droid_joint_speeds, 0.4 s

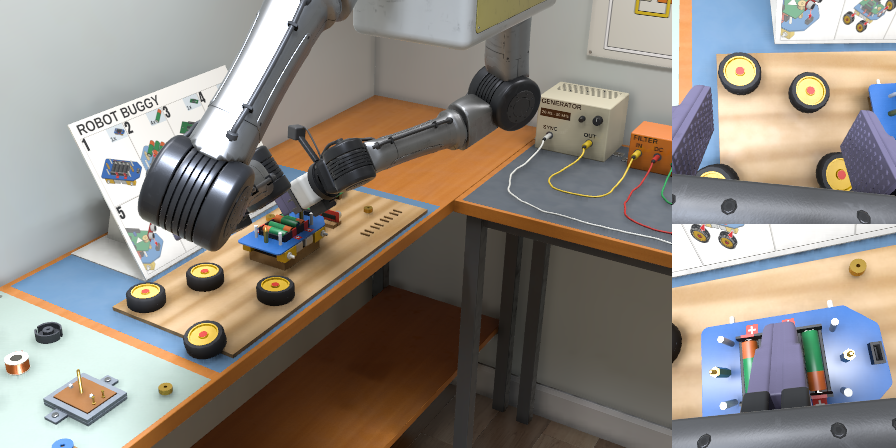R joints 1 16 -64 97 -44 -65 -101, 342 -23 956, 79 1 -61, 0 -100 -1, 0. L joints -5 55 -58 125 -32 -51 -100, 311 224 1038, 78 -17 -61, -21 -98 0, 94. Torso joints 639. Base. Camera -602 1199 1672, 51 -74 -44, -83 -56 -1

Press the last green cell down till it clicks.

[0.00, -0.02, 0.00, -0.09, -0.03, 0.05, 0.06, 1.00, 0.00, 0.00, 0.00, 0.00, 0.00, 0.00, 0.00, 0.00, 0.000, 0.000, 0.000, 0.000]
